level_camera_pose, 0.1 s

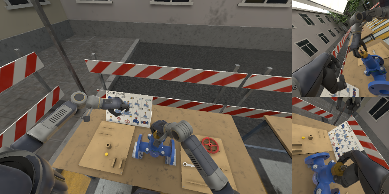R 67 619 307, 0 100 0, -56 0 83, 41, tips 16 19 124, 25 74 125, 7 75 125, -10 43 56, -22 42 51. L -124 518 391, 44 89 9, -87 45 -19, 13, tips 18 -27 107, 17 -67 107, 6 -43 74, -10 -40 66, -22 -39 59. Base. Camera 1639, 0 70 71, 100 0 0
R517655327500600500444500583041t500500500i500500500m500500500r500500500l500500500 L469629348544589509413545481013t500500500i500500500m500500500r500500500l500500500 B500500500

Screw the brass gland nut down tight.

R517655327500600499466500594026t503536489i497483496m499481494 L469629348544589509413545482013
